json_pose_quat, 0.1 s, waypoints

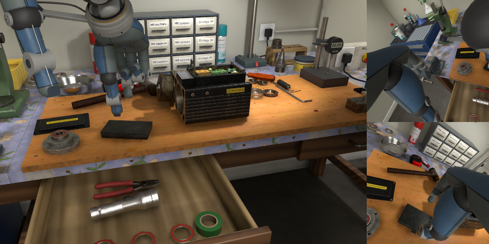R 868 -120 919, 0 -2 -100, 42 -91 2, 48, tips 26 24 198, 26 126 199, 11 70 120, -18 65 107. L 812 175 1077, 0 0 -100, -100 0 0, 154, tips 26 17 196, 37 -167 198, 7 -168 200, -22 -169 194. Camera 373 404 1207, 46 -76 -45, -86 -51 -1
{"right": {"position": [0.868, -0.120, 0.919], "rotation": [0.008, 0.976, 0.218, 0.000], "gripper": 0.048, "thumb": [0.026, 0.024, 0.198], "index": [0.026, 0.126, 0.199], "middle": [0.011, 0.070, 0.120], "ring": [-0.018, 0.065, 0.107]}, "left": {"position": [0.812, 0.175, 1.077], "rotation": [0.001, 0.707, -0.707, -0.001], "gripper": 0.154, "thumb": [0.026, 0.017, 0.196], "index": [0.037, -0.167, 0.198], "middle": [0.007, -0.168, 0.200], "ring": [-0.022, -0.169, 0.194]}}

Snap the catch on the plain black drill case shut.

{"right": {"position": [0.868, -0.120, 0.899], "rotation": [0.009, 0.976, 0.219, 0.000], "thumb": [0.027, 0.024, 0.198], "index": [0.027, 0.125, 0.200], "ring": [-0.019, 0.064, 0.106]}, "left": {"position": [0.812, 0.176, 1.077], "rotation": [0.000, 0.707, -0.707, -0.001]}}
